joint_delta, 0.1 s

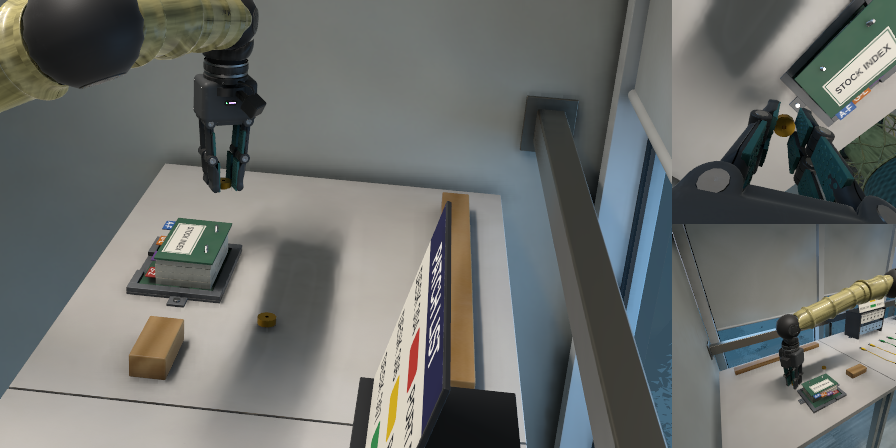R joints 121 29 73 118 -66 -78 -30, 581 12 107, 0 -1 -100, -93 -37 0, 22. Torso joints 447. Base. Camera 699 -1526 698, 3 92 -39, 100 -1 6

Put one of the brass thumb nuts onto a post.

R474526529514479472255495 B500500500
